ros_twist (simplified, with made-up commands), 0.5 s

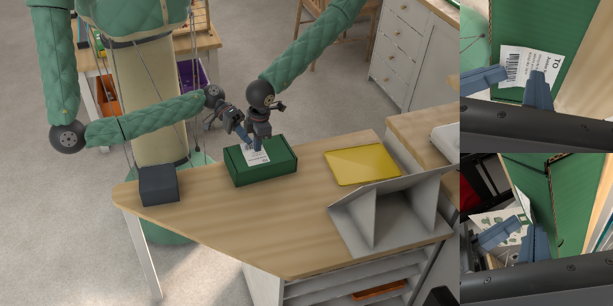R 511 183 85, 88 22 -41, -44 6 -90, 0. L 570 187 105, 2 -6 -100, 99 -13 3, 0. Camera 1491 -292 1068, -67 28 -69, 42 91 -5

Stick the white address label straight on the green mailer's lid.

right_twist: {linear: {x: 0.001, y: -0.002, z: 0.005}, angular: {x: -0.01, y: 0.00, z: 0.01}}
right_gripper: {position: 0.013}
left_twist: {linear: {x: -0.005, y: -0.010, z: -0.050}, angular: {x: 0.00, y: 0.00, z: 0.00}}
left_gripper: {position: 0.000}
